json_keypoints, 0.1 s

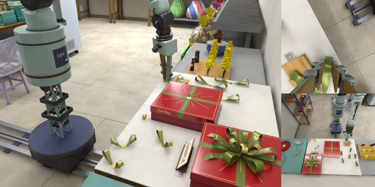R 799 108 30, 7 14 -99, -81 59 3, 21. Base. Camera 1130 -1101 600, -33 81 -48, 93 38 -1
{"arm": {"points": [791.1, 90.8, 148.6, 815.9, 95.7, 29.6, 782.9, 119.7, 30.7]}, "base": [0.0, 0.0, 0.000]}

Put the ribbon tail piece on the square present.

{"arm": {"points": [791.2, 90.3, 155.6, 815.0, 96.0, 36.6, 784.1, 118.5, 37.7]}, "base": [0.1, 0.1, 0.000]}
